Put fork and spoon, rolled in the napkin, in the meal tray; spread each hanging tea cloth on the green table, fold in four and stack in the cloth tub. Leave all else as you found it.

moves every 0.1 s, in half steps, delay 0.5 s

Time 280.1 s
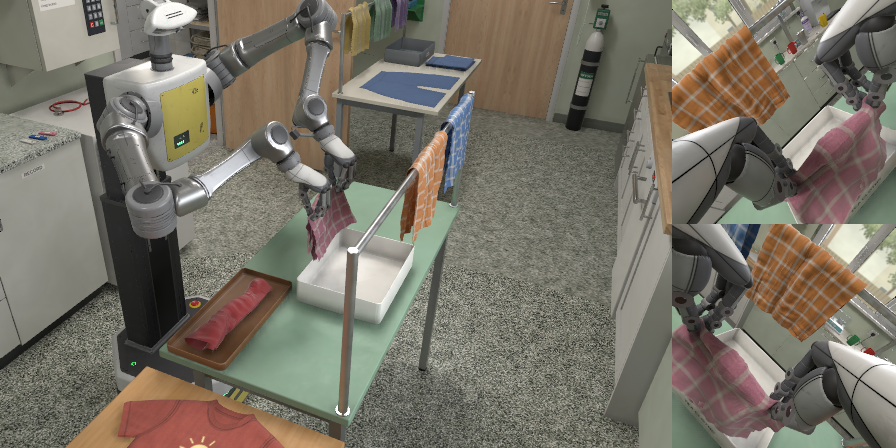C531 R495692587502600499598498480000t516538635i526552635m507554636r488551631e403663536 L511692624502600499418503558000t516462635i525447635m507446637r489449631e489591714

Rt504531487 Lt504469487
Rt504531487 Lt504469487
Rt504531487 Lt504469487
Rt504531487 Lt504469487
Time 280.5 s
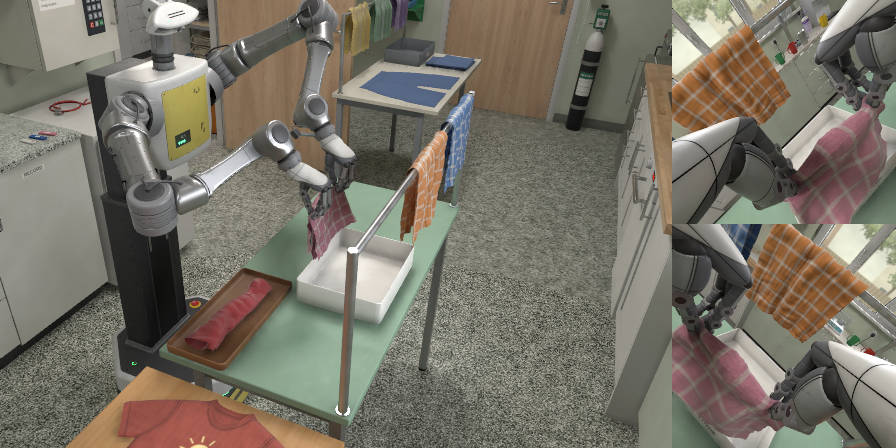C531 R495692587502600499598498480000t516538635i526552635m507554636r488551631e403663536 L511692624502600499418503558000t516462635i525447635m507446637r489449631e489591714

Rt504531487 Lt504469487
Rt504531487 Lt504469487
Rt504531487 Lt504469487
Rt504531487 Lt504469487
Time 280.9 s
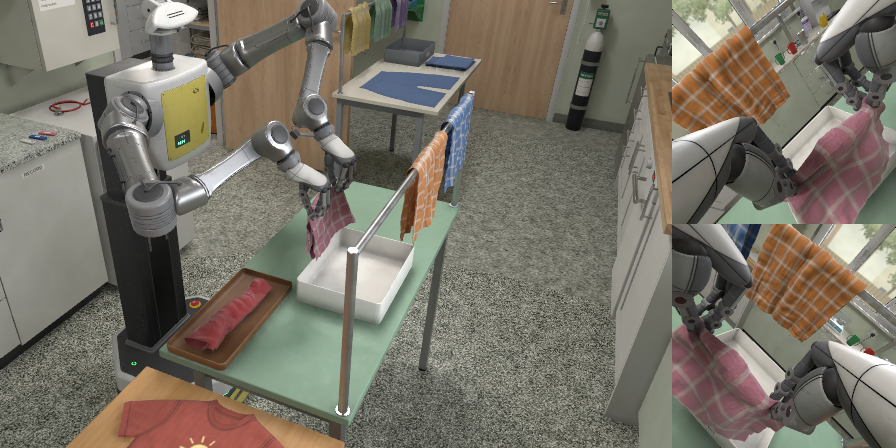C531 R495692587502600499598498480000t516538635i526552635m507554636r488551631e403663536 L511692624502600499418503558000t516462635i525447635m507446637r489449631e489591714

Rt504531487 Lt504469487
R493498504t504531487 L493500504t504469487
R486500509t504531487 L486500509t504469487
R477504512t504531487 L477504514t504469487
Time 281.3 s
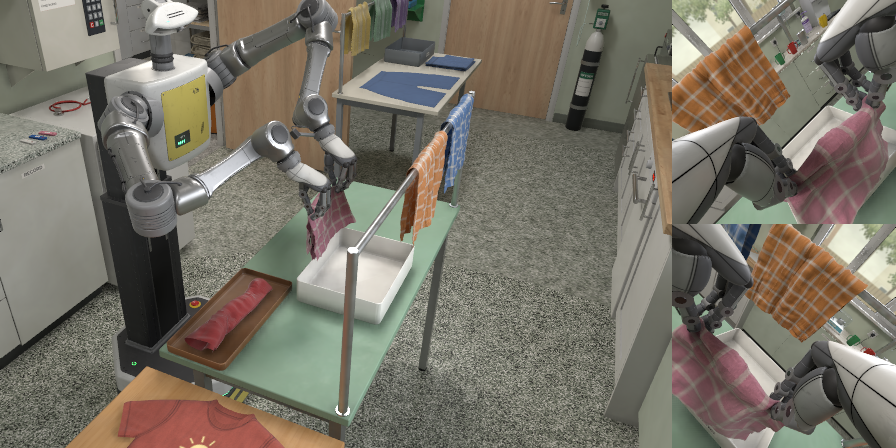C531 R495692587502600499598498480000t516538635i526552635m507554636r488551631e403663536 L511692624502600499418503558000t516462635i525447635m507446637r489449631e489591714

R470508516t504531487 L470506518t504469487
R462512519t504531487 L463514521t504469487
R459518522t504531487 L459520522t504469487
R458526520t504531487 L459526522t504469487e510516497
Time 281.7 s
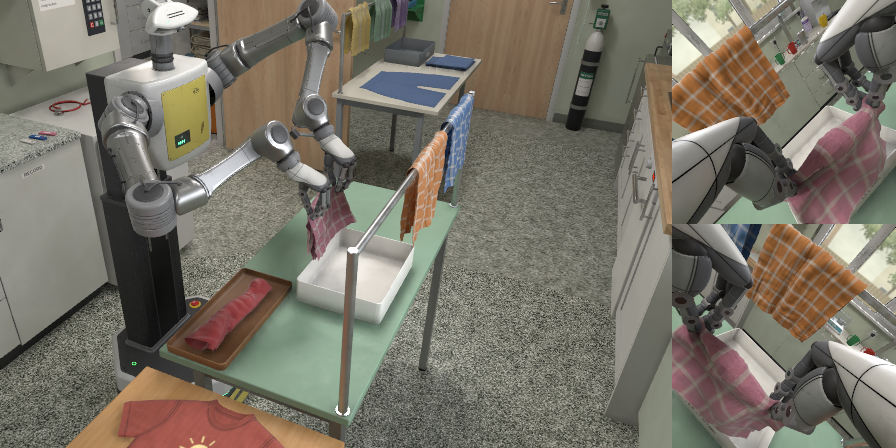C531 R494692587502600499598498480000t516538635i526552635m507554636r488551631e402664536 L510692624502600499418503558000t516462635i525447635m507446637r489449631e489591714

R462530519500498500500t504531487 L463530521t504469487e508518491
R468536517t504531487 L468538517t504469487
R473542513t504531487 L473544515t504469487
R480548511t504531487 L480548511t504469487
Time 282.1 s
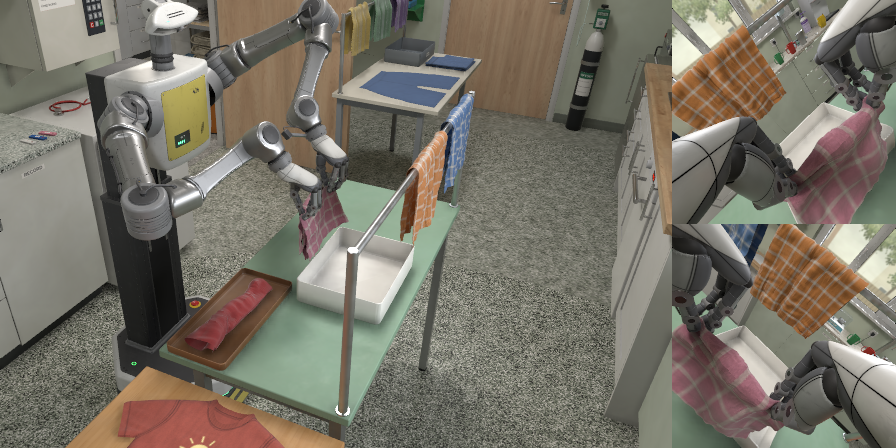C531 R487695591503600499598497480000t516538635i526552635m507554636r488551631e399666535 L503695628503600499418503558000t516462635i525447635m507446637r489449631e491593716

R486550509t504531487 L486550509t504469487
R495548504t504531487 L496548506t504469487
R504546499501500502500t504531487 L504546501t504469487e514540485
R521538493t504531487 L521538493501500502500t504469487
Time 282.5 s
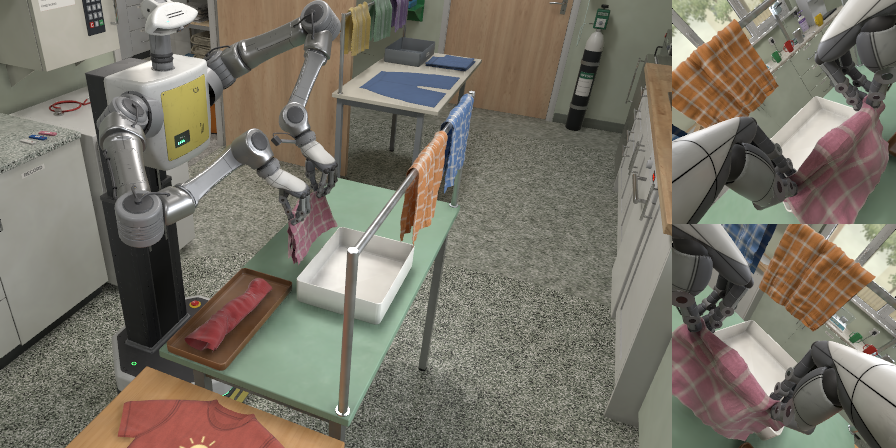C531 R480702594503600499598497481000t516538635i526552635m507554636r488551631e395671535 L496703631503600499418503558000t516462635i525447635m507446637r489449631e493598715

R534528487t504531487 L534528487t504469487
R543518482500500500500t504531487 L543518484t504469487
R544514481t504531487e518496505 L545514483t504469487
R547510483500500500500t504531487e523496507 L545512483500500500500t504469487
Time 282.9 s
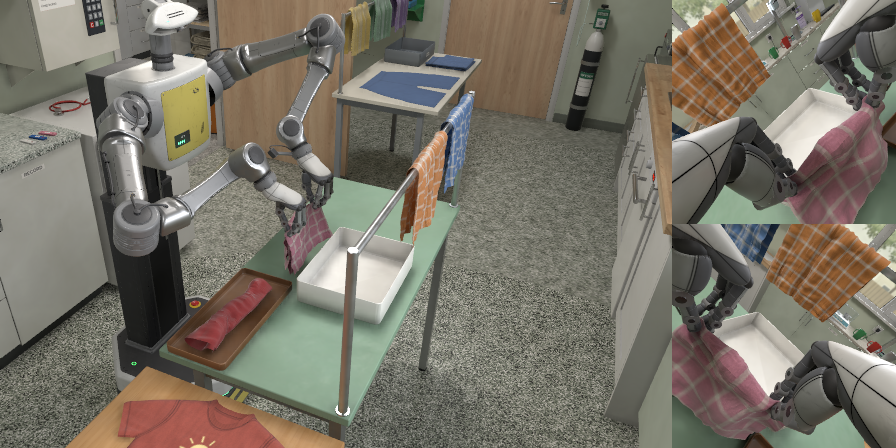C531 R479713594502600499598498481000t516538635i526552635m507554636r488551631e392678536 L495713631502600499418503558000t516462635i525447635m507446637r489449631e497607712

R546510481t504531487 L547512483t504469487
R544512481t504531487 L547512483500500500500t504469487e502514487
R544512481500500500500t504531487 L545514483t504469487e501516483
R544514481t504531487 L543516484500500500500t504469487
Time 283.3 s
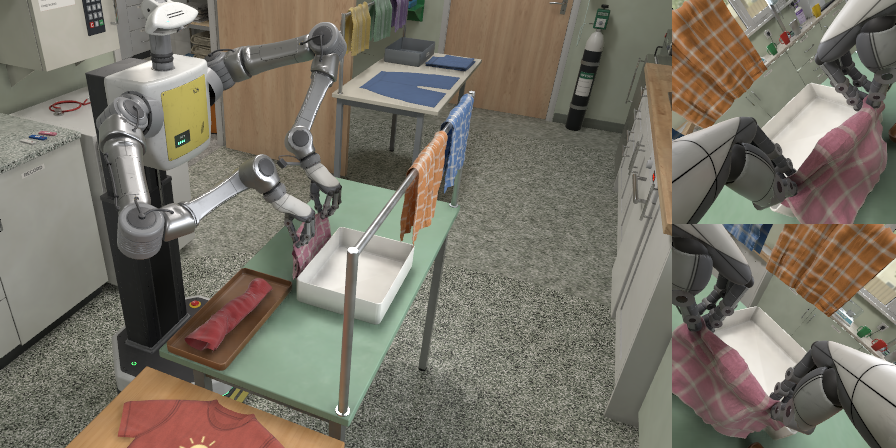C531 R487718591501600499598499481000t516538635i526552635m507554636r488551631e395679538 L503718628501600500418501558000t516462635i525447635m507446637r489449631e498611711

R543518482500500500500t504531487 L543520484t504469487
R541524484t504531487 L541522484498500501500t504469487
R539526485t504531487 L539526485t504469487
R539528485t504531487 L537528486t504469487
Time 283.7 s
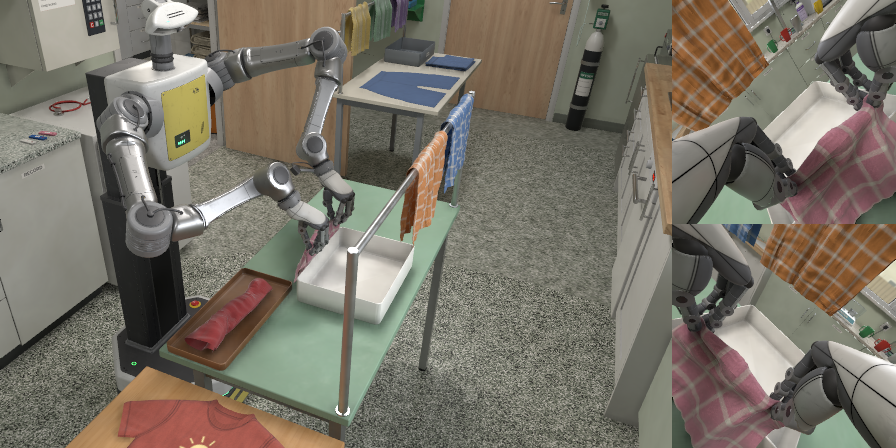C531 R497721587500600500598500481000t516538635i526552635m507554636r488551631e399680540 L513721624501600500418500558000t516462635i525447635m507446637r489449631e498614708

R537528486t504531487 L537530486t504469487
R537530484t504531487 L536532486t504469487
R536530486t504531487 L536532486t504469487e505548488
R536530486t504531487 L536532486t504469487e505552488
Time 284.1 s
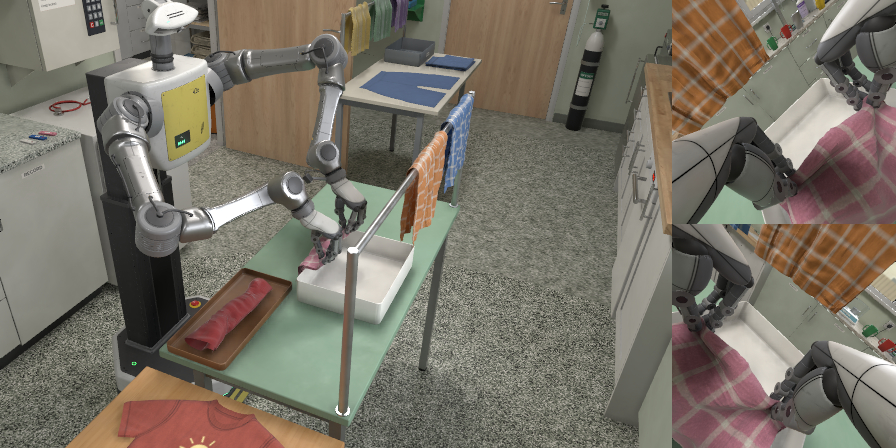C531 R505727583499600500598500481000t516538635i526552635m507554636r488551631e404681542 L521726620500600500418500558000t516462635i525447635m507446637r489449631e499620705

R536530486t504531487 L536532488t504469487e501548485
R536532486t504531487 L536530486t504469487i495516493e498542480
R534532487t504531487 L534532487t504469487e496544474
R535530484t504531487 L536530486t504469487e494542477
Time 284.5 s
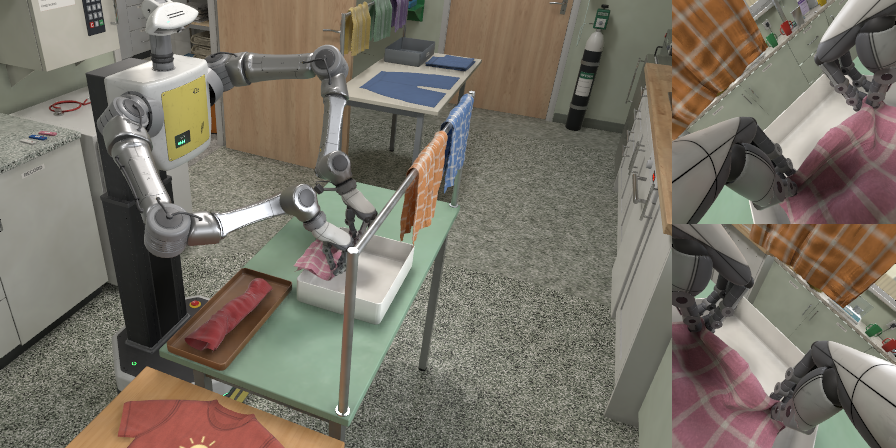C531 R513733580500600500598500481000t516538635i526552635m507554636r488551631e408684546 L529733617500600500418500558000t516462635i525447635m507446637r489449631e500628702

R534532487t504531487 L534532487t504468487e495552478
R530530488t504531487e519508521 L530530490t504468487i493513494e496558487
R526524489t504531487e524504522 L525526492t504468487e496552487
R518516492t504531487 L520518496t504468487e495538485
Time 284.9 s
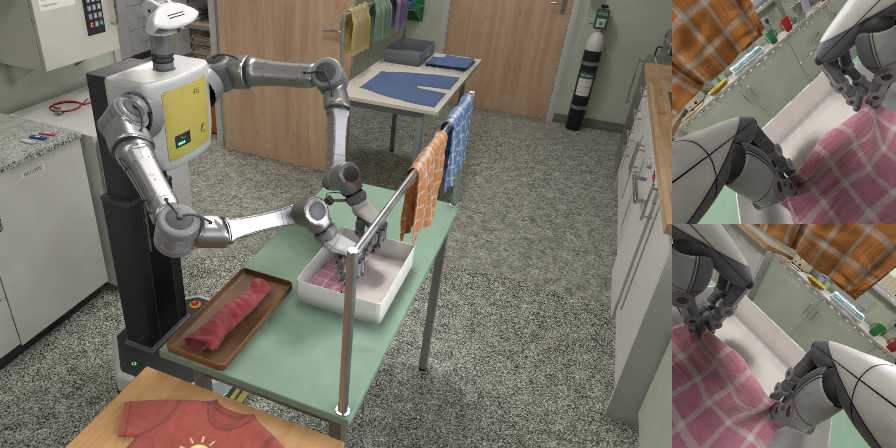C531 R521740576500600500598500481000t516538635i526552635m507554636r488551631e412686550 L537740613500600500418500558000t516462635i527449635m507446637r489449631e500636699

R513510496t504531487 L514510498t504468487i496516493e495528485
R505506496t504531487 L504508501t504468486
Rt504531487 L501502502t504468486
Rt504531487m498489495 Lt504468487
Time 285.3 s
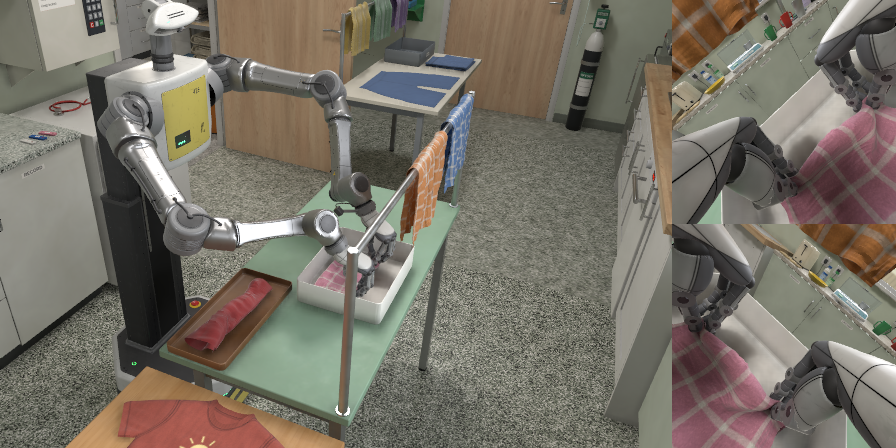C531 R528747574500600500598500481000t516538635i527552635m507554636r488551631e417688554 L543747611499600500418500558000t516462635i524448635m507446637r489449631e499645696

Rt504531487 Lt504468487
Rt504531487 Lt504468487
Rt504531487 Lt504468487
Rt503528489i495486494m500492496r500502500 Lt503471488i496513494m499509495r500498500
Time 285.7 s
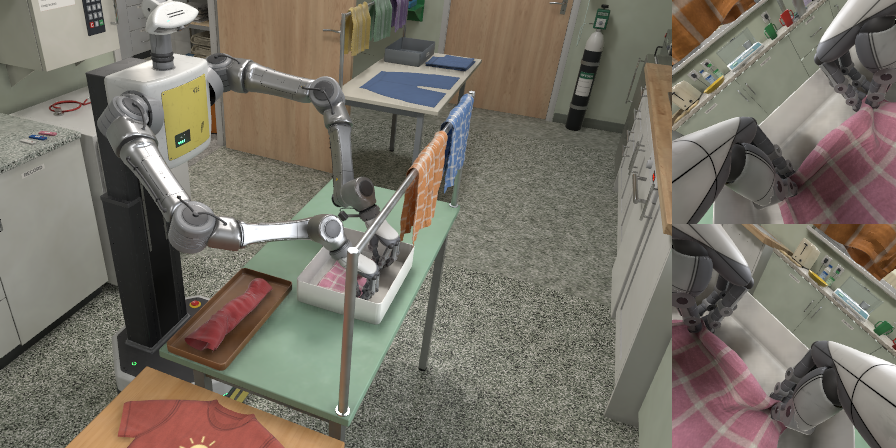C531 R530749573500600500598500481000t516538635i527552635m507555636r488551631e418687556 L545749610500600500418500558000t516462635i525448635m507446637r489449631e499648695

Rt501514495i498499499m501503498r500509501 L501498502t501486494i499500499m500497498r500491501
R501498502t499495499i498515501m501517499r500519501 L503498501t499505499i502484501m500483499r500478502
R502496499t498487500i497525501m500521500r500521500 L503496501t498514500i504479501m500478500r500477500
R504494501499500498500t497483500i498524499m500519500r500516500 L503496501499498498500t497518500i503481500m499481499r500483500
R503492501499502498500t498488501i499515499m500510500r500509499 L501492502t498513500i501487499m500490500r500493499
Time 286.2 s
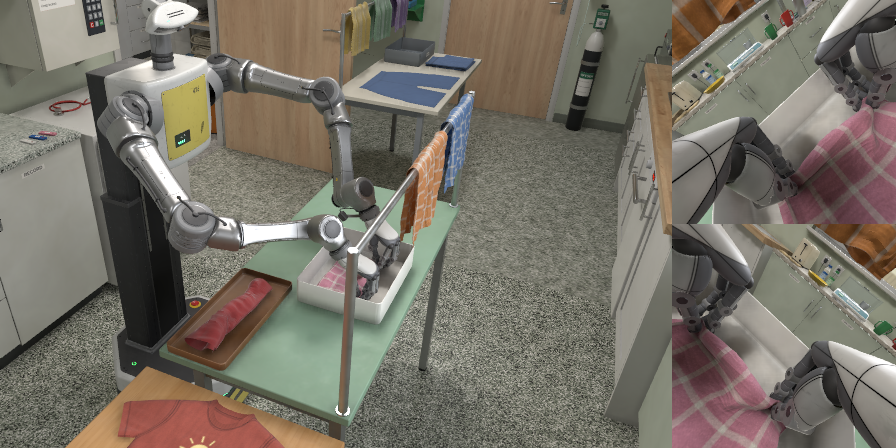C531 R530749573500600500598500481000t516538635i527552635m506554636r488551631e418688556 L545749610500600500418500558000t516462635i525448635m507446637r489449631e499648695

R499492503499502498500t499496500i499505500m500503500 L499492503499498498500t499504500i501496499
R498490501499504496500 L499490503499496496500
R497492499t500501500i500499500r500501500 L499492503t500499500
R498494501499502498500 L499494504499498498500t500499500m500501500
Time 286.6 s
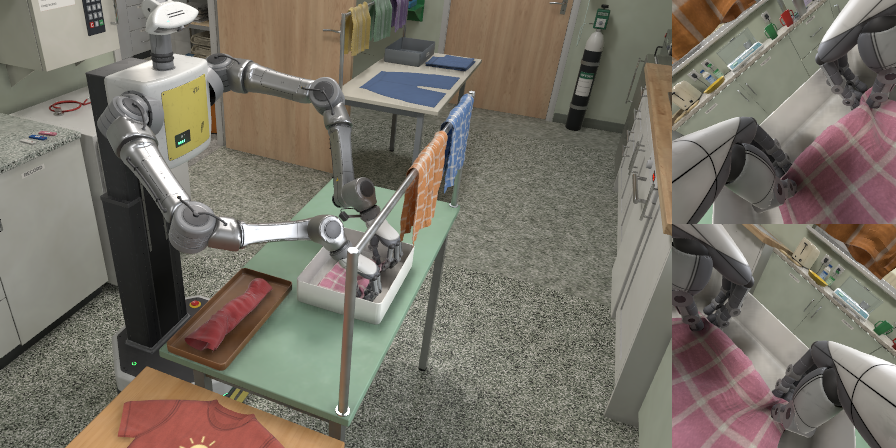C531 R530749572500600500598500481022t515532634i526568636m507571636r488571632e419687556 L546749610500600500418500558023t515468634i524430636m507429636r488427632e499648695

R498494501499502498500 L499494504499498498500
R499494503
L497496505
hold
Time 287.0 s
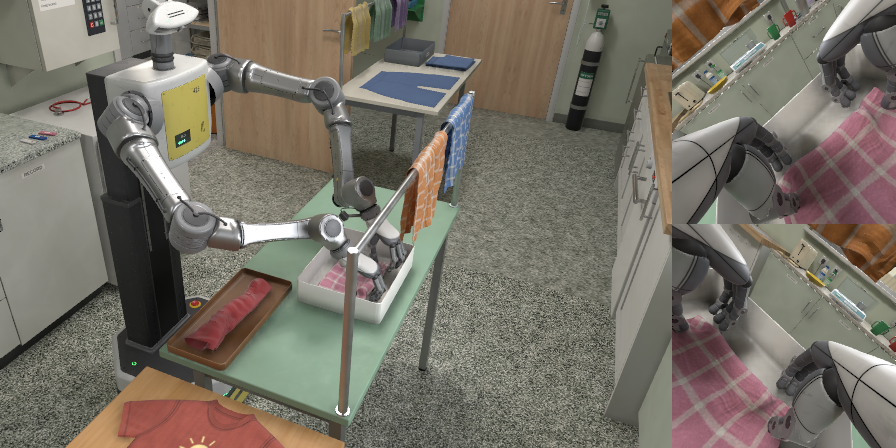C531 R531747572502600499598498478037t514524634i524577636m507577636r488577631e418688556 L547747609502600499417502556037t514476634i525423635m507423636r488423632e499648695

hold
hold
hold
hold
